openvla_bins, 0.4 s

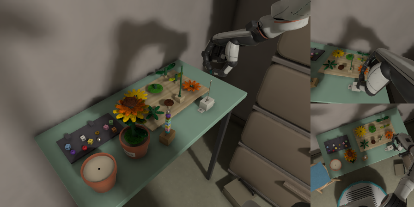R 205 -113 779, -30 81 51, -49 -59 64, 1, tips 25 50 155, 26 80 157, 9 64 89, -14 61 79, -32 60 72. Base. Camera 1368, -2 -74 -67

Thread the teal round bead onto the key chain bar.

133 138 136 127 130 129 0 128 126 129 127 130 129 128 128 128 128 128 129 128 128 128 128 128 128
